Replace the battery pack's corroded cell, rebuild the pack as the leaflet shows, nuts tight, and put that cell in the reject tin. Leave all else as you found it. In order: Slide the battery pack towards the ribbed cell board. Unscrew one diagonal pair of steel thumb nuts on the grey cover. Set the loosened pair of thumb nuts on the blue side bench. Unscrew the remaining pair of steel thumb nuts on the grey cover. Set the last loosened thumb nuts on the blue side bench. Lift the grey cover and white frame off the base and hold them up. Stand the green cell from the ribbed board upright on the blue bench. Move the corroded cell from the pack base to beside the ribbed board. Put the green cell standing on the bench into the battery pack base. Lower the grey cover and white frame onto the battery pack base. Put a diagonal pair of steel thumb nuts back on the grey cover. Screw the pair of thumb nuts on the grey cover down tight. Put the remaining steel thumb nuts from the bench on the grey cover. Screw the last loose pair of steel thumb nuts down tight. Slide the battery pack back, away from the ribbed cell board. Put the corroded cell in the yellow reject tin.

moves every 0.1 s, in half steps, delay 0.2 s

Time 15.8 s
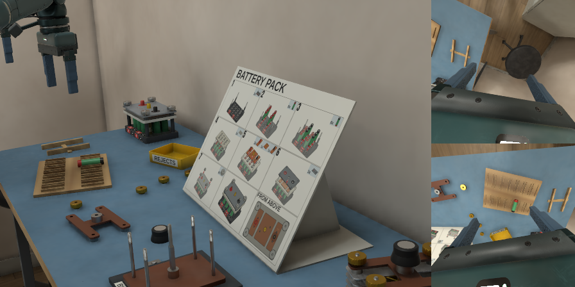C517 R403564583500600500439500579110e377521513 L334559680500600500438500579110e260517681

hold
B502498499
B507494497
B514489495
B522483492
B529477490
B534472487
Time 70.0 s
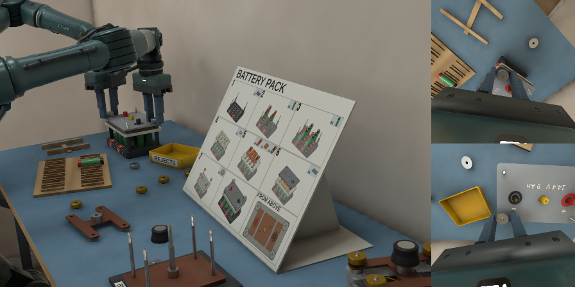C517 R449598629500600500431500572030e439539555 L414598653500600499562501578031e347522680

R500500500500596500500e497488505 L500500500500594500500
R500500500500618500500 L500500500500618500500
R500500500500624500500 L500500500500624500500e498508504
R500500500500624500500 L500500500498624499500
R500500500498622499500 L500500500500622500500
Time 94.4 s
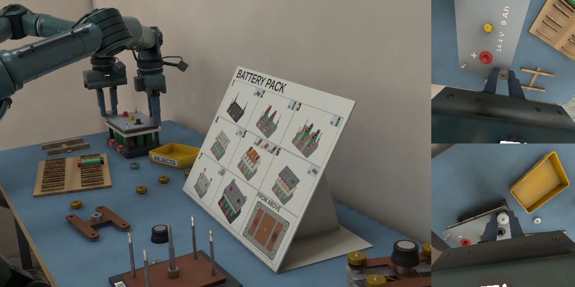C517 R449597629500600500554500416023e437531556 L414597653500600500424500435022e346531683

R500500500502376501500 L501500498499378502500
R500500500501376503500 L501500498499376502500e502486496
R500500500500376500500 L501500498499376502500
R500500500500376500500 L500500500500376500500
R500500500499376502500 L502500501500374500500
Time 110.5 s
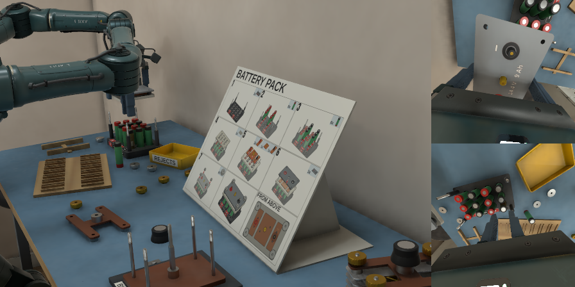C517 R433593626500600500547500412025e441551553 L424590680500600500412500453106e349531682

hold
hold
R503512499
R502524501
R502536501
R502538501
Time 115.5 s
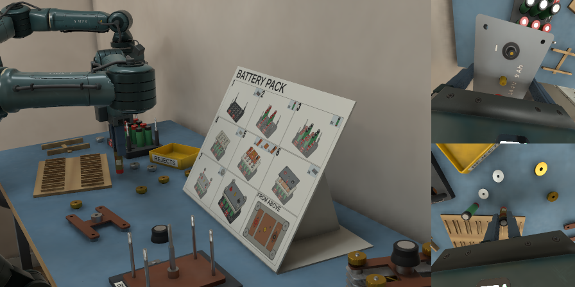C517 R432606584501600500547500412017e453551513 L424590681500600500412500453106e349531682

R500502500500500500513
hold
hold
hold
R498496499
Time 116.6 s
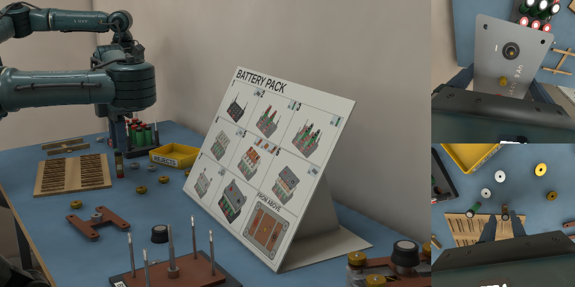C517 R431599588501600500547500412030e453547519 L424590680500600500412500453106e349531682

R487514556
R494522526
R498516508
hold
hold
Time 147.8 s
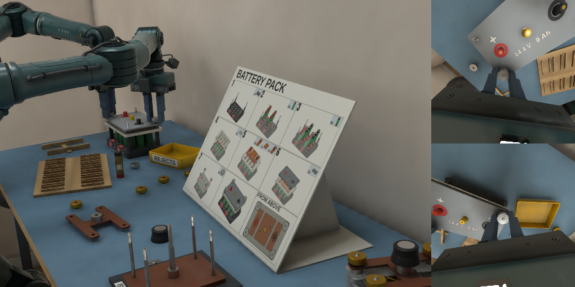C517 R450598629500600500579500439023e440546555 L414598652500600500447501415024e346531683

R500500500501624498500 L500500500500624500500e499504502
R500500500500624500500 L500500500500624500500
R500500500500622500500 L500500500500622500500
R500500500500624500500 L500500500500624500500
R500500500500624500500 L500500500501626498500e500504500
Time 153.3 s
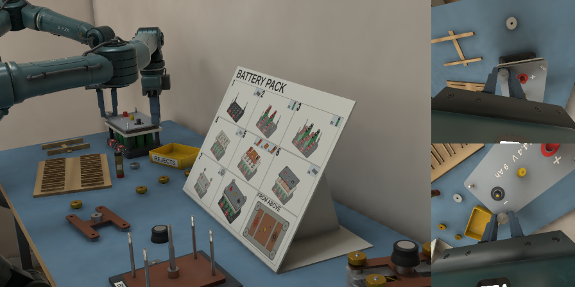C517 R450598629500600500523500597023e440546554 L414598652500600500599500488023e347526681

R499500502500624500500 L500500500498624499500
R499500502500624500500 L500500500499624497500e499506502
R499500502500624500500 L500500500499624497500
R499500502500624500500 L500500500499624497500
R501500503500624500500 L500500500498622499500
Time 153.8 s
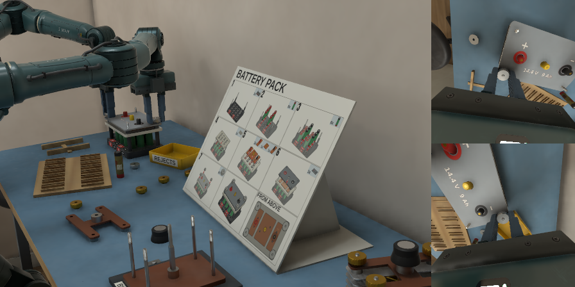C517 R450598628500600500597500522023e440546554 L414598652500600500532500405023e347529682

R501500503498624499500e498510504 L500500500498624499500
R501500503498622499500 L500500500498624499500
R500500500500624500500 L500500500500626500500e499506502
R500500500500624500500 L500500500500622500500
R500500500498626499500 L500500500500624500500
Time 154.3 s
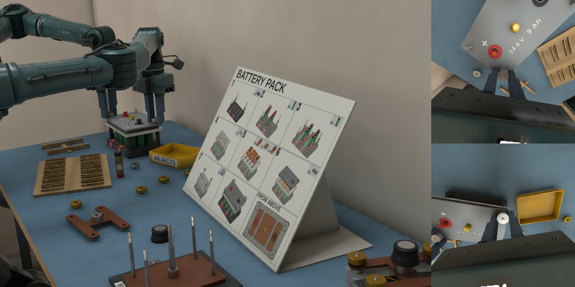C517 R450598629500600500572500430023e440548555 L414598652500600500437500422023e346532683

R500500500498626499500 L500500500498626499500e499506502
R500500500498624499500 L500500500498626499500
R500500500498624499500 L500500500500624500500
R500500500498626499500 L500500500501624498500
R501500498498622499500 L500500500501622498500e500502500
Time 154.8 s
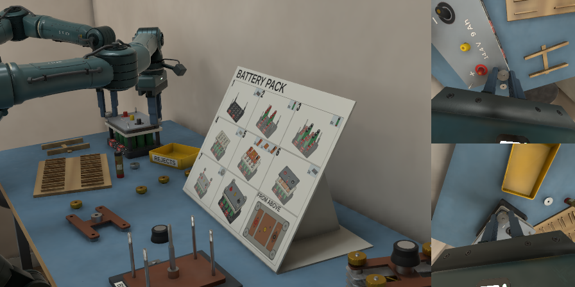C517 R450598629500600501458501409023e440548555 L414598652500600500406500533023e347534684

R501500498498606499500 L500500500500606500500
R499500497498590499500 L500500500500590500500
R499500497500568500500 L500500500500568500500
R499500497499546502510 L500500500500546500510
R498500499499524502507 L500500500500524500508
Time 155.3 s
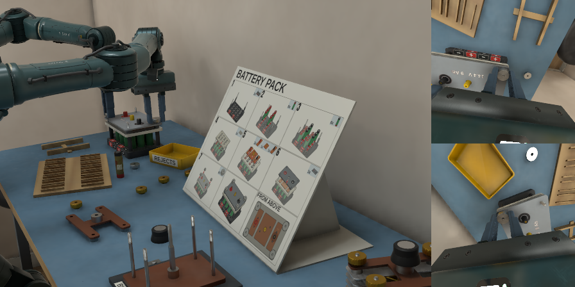C517 R450598629500600500403501476023e440548555 L414598652500600500466500594023e346535684

R500500500500508500500
hold
R500500500500492500500 L500500500500492500500
R500500500500450500500 L500500500500450500500
R500500500500404500500 L500500500500404500500e498492499
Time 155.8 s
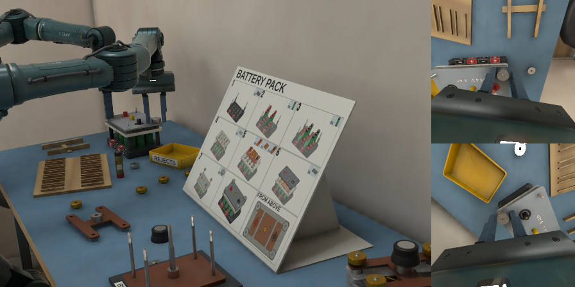C517 R450598629500600500401500485030e440549555 L414598652500600500475500597031e346536684

R500500500500380500500 L500500500500382500500
R500500500500376500500 L500500500500376500500
R500500500500378500500 L500500500500376500500e501490498
R500500500500376500500 L500500500500374500500
R500500500500376500500 L501500498500378500500
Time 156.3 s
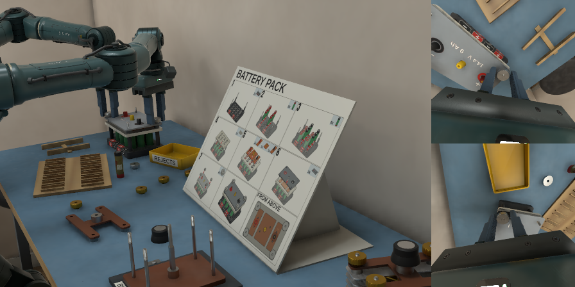C517 R450598629500600500459500409030e440548555 L414598653500600500405500531031e346534684

R500500500500376500500 L498500499500378500500e498494499
R500500500500374500500 L500500500500374500500
R500500500499376502500 L500498500500374500500e499488497
R500500500499378502500 L500500500499378502500
R500500500502376501500 L500500500500376500500
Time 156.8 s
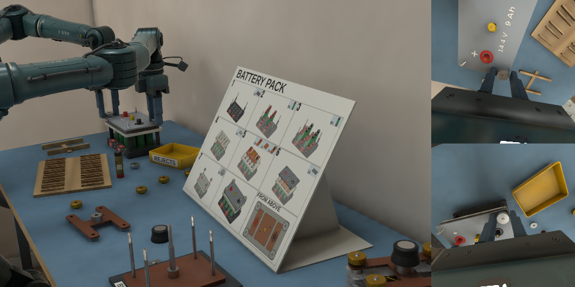C517 R450598629500600500564500423030e440547555 L414598652500600500430500428031e346532683

R500500500502376501500 L500500500500376500500e499486497
R500500500500376500500 L500500500500378500500
R499500502500374500500 L500500500500376500500
R500500500500378500500 L500500500500376500500
R500500500500376500500 L500500500499376502500e503484495
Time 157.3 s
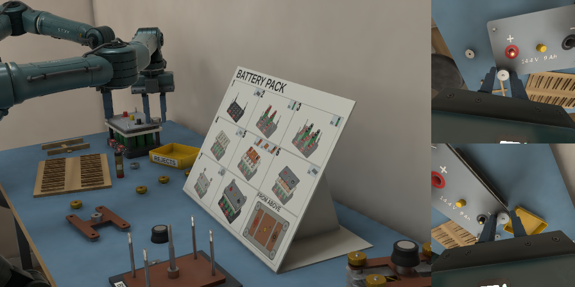C517 R450598629500600500597500524030e440547555 L414598652501600500533500406031e346529682

R500500500499376502500 L500500500499376502500
R500500500499376502500 L500500500500376500500
R500500500500376500500 L500500500500376500500
R500500500502376501500 L500500500500376500500
R500500500500376500500 L500500500499376502500e503482493
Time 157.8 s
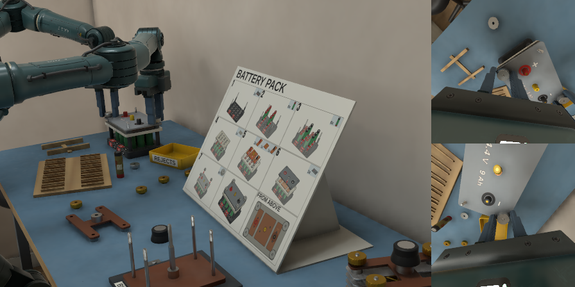C517 R450598629500600500521500598030e440547555 L414598652501600500599499488031e347526682

R500500500500376500500 L500500500499374502500
R500500500500382500500 L500500500501382503500
R500500500500426500500 L500500500500426500500
R500500500500470500500 L500500500500470500500
hold
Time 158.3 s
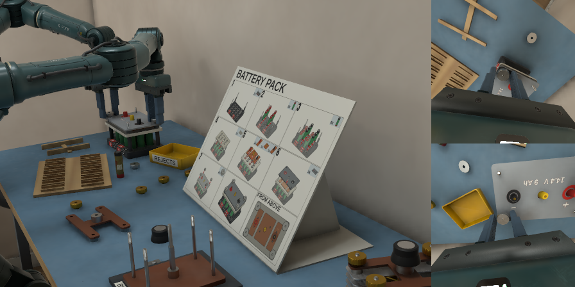C517 R450598629500600500431500572030e440546555 L414598652500600500565500576031e347523680

hold
R500500500500500500469 L500500500500502500469
hold
hold
hold
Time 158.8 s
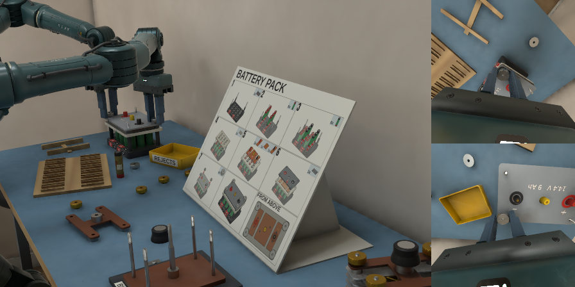C517 R450598629500600500429500570024e440546555 L414598652500600500563500577023e347523680

R500500500500510500500 L500500500500508500500
R500500500500550500500 L500500500500550500500
R500500500500594500500 L500500500500594500500
R500500500500618500500 L500500500500618500500
R500500500500626500500 L500500500500624500500e498510504
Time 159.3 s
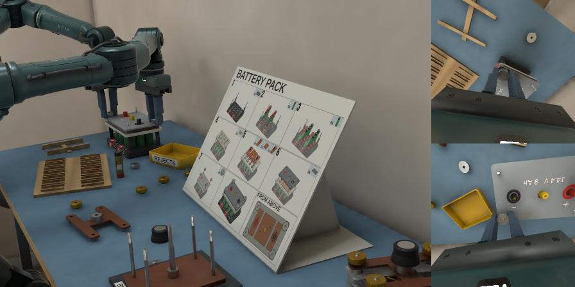C517 R450598629500600500447500585023e440546555 L414598652500600500579500561022e347523680

R500500500500626500500 L500500500500624500500
R500500500500624500500 L500500500500626500500
R500500500500624500500 L500500500498626499500
R501500498500624500500 L500500500498624499500e498508504
R501500498500626500500 L500500500498624499500
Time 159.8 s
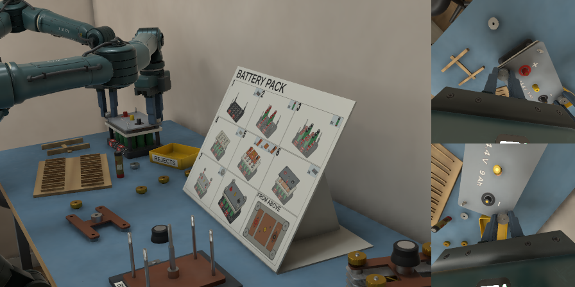C517 R450598629500600500561500579023e440547555 L414598652500600500584500446022e347528682

R501500498498624499500 L500500500500624500500
R501500498498626499500 L500500500498624499500
R501500498498624499500 L500500500498624499500e496508503
R499500497498622499500 L500500500498624499500
R499500497498624499500 L500500500498624499500
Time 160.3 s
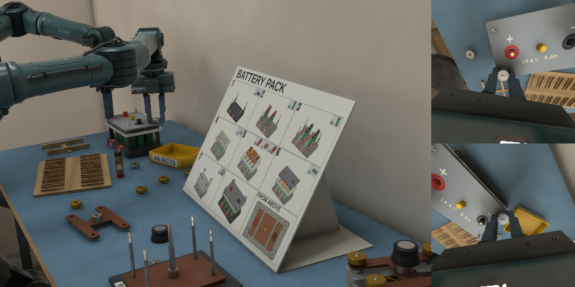C517 R450598629500600500598500478023e440547555 L414598652500600500488500401022e347530683

R498500499498624499500e500508500 L500500500498624499500
R498500499498626499500 L500500500498624499500
R498500499498624499500 L500500500500624500500e499504502
R498500499498624499500 L500500500500624500500
R498500499498624499500 L500500500498624499500
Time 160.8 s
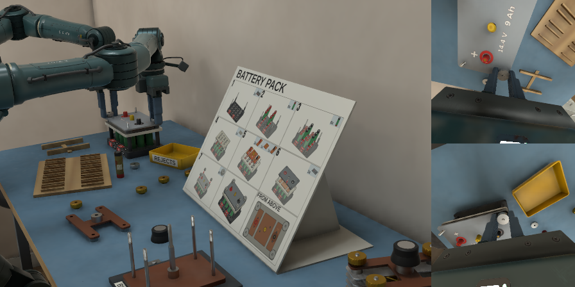C517 R450598629500600500523500403023e440548554 L414598652500600500406500467022e347533683

R498500499498626499500 L500500500498626499500e499508502
R502500501500626500500 L500500500500626500500
R502500501500622500500 L500500500501626498500
R502500501500610500500 L498500499500614500500
R502500501500594500500 L499500497500596500500e500500500
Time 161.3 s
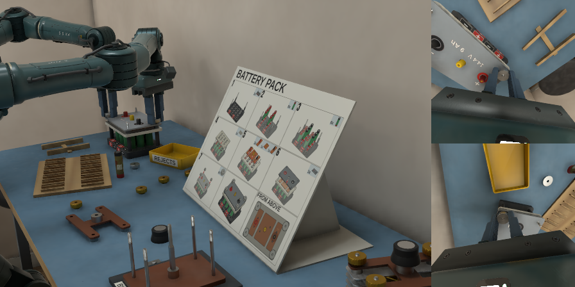C517 R450598629500600500424500435022e440548555 L414598653500600500427500568023e346535684

R502500501501572498500 L498500495499570502500
R502500501501552498500 L500500496498550499500
R501500503500528500500 L501500494498528499500
R502500501500512500500
R502500501
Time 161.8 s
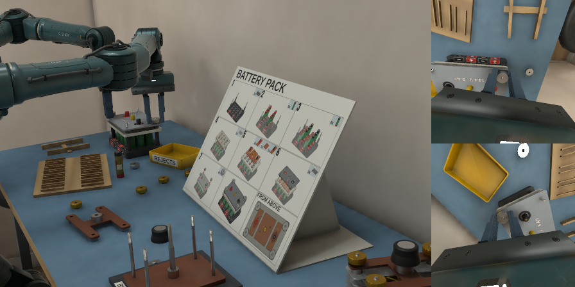C517 R450598629500600499401500483023e440548555 L413598653500600500474500597024e346535684

R502500501502504501500
R502500501502504501510 L503500493498502499510
hold
hold
hold
R500498500 L500498500
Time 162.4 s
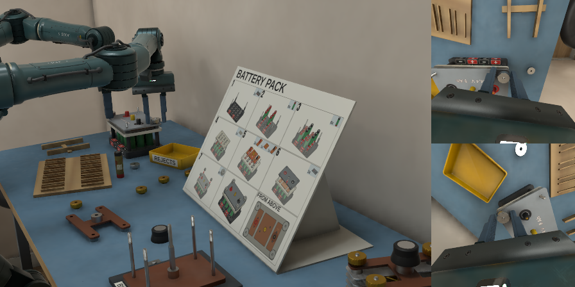C517 R450598629500600500401500485033e440548555 L414598652500600500476500597033e346535684

R500480500 L500482500
R499462497500494500500 L499464502500494500500
R493458486500462500500 L499458511500462500500
R489468471500426500500 L499466522500428500500
R487482463500402500500 L497480530500404500500e487484500
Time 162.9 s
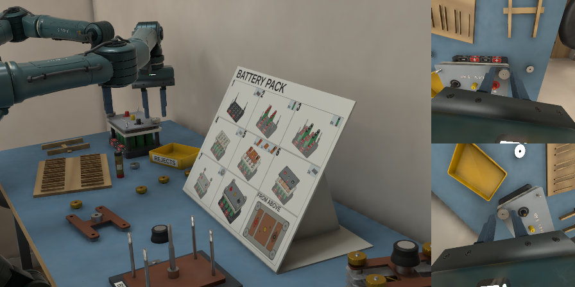C517 R449592628500600500403500475033e441545554 L414592653501600500465500594033e345533684

R485492457499390502500 L495492533500392500500e484486501
R484500455499386502500 L495500533500386500500
R485500456499384502500 L495500533500386500500
R483500457499384502500 L496500531500386500500
R483500457499384502500 L495500533500386500500e490496502
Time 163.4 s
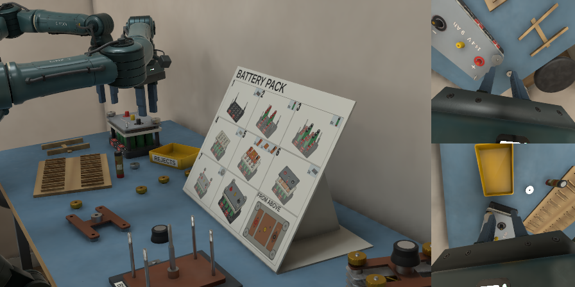C517 R446590617500600500465500406033e447545543 L413590661501600500404501527033e341531685

R483500457499384502500 L497500534500386500500e488492501
R485500457501386503500 L498500532500388500500e488492501
R485500456501384503500 L496500531500386500500e491492500
R485504457500388500500 L496504531500388500500
R485522457500390500500 L496522531500392500500
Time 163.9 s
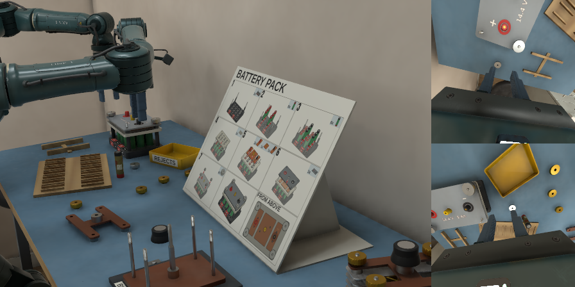C517 R441590605499600500564500423033e451546532 L412590670501600501427501431033e338530685

R487544463500400500500 L495546529500402500500
R492570474499434502500 L498572519500434500500
R495582491499472502500 L498582508500474500500
R498572499 L499568502500494500500
R500546500 L500544500
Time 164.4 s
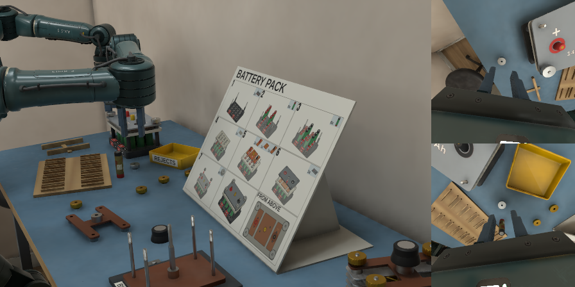C517 R439603598500600499598500483033e452553525 L411603676500600500488500401033e338535686

R500520500 L501518498
hold
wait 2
L500500500
hold
hold
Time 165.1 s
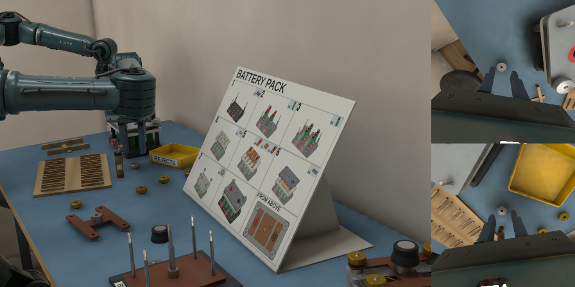C517 R439609598500600499598500483033e452556525 L411609676500600501488501401033e339537686

R500512500500500500497 L501512503500500500497
R498526499503500499500 L500524504e507504499
R496538500 L500536504e504508500
R496540498 L500540504e509514500
R497534501 L499536502e509514500
R500524500500500500470 L499526502498500499470
R500512500
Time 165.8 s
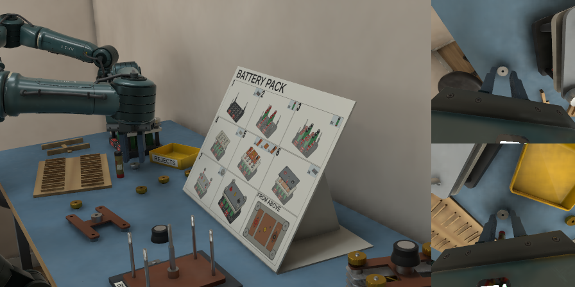C517 R438617598500600500598500483030e451560524 L411617677500600501488501401030e340539686

L499506502
hold
R500504500500498500500 L499504502499498502500
R500494500500484500500 L499494502499486502500
R500480500500466500500 L499480502502466501500
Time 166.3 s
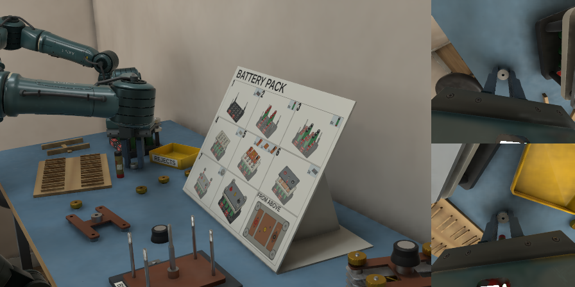C517 R438618598500600500599500483023e451561524 L411618677500600500488500401024e340540686

R502456501500438500500 L500452500502438501500
R501436498500412500500 L500432500500414500500
R501426498499398502500 L500422500500400500500e488462497
R500422500499392502500 L500422500500394500500e492458494
R500424500500392500500 L501422498499394502500
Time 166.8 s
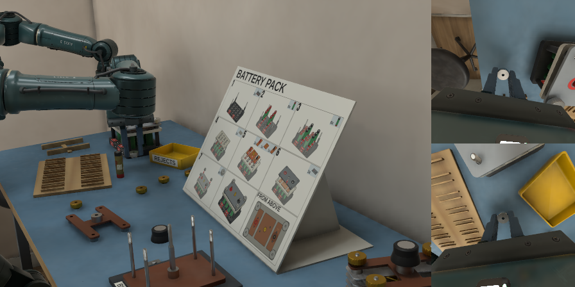C517 R438606598500600500590500543023e452554524 L411606677500600500546500411024e338535686

R499426502500390500500 L504424497499392502500
R498436510500390500500 L511436490500392500500
R494450522499392502500 L524454482500394500500
R489468537499390502500 L539472474499392502500
R487482551500390500500 L549488466499392502500e554474474
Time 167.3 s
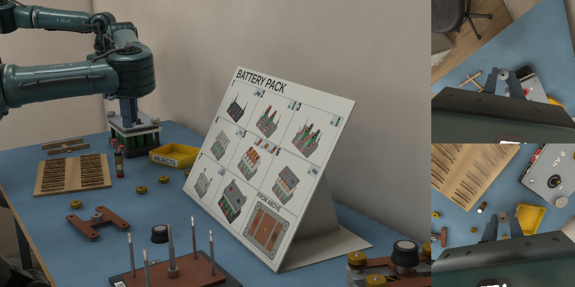C517 R437589600500600500515500599023e452545527 L413588675500600500599500487024e339526684

R484494559502390501500 L556498460502392501500
R483500560502396501500 L555500462502396501500
R484502557502404501500 L550500464500406500500
R487502547500420500500 L543502469499422497500
R491504533501442498500 L530504479501444498500
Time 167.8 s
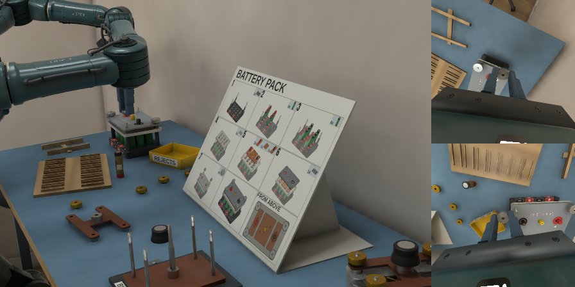C517 R433587614499600500428500570023e447544542 L427587665499600500569500572024e354521677

R495506520501466498500 L517506488500466500500
R498506508502484501500 L507506494
R498502504 L502504496500496500500
L500500500
hold
